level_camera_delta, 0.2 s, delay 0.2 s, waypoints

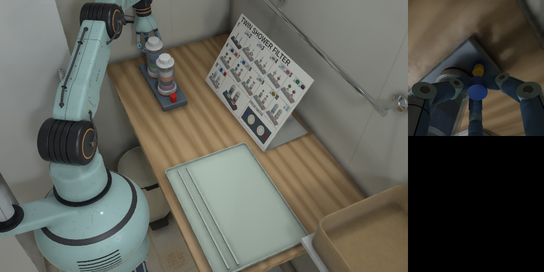R -209 1006 1346, 7 98 -17, 71 7 70, 20, tips 0 -16 146, 17 10 146, -16 8 146. Base. Camera 1950, 1 75 66, 100 -1 0

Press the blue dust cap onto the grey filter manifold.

R499522499500500500485t500505498i494496497m508498497 B501500500
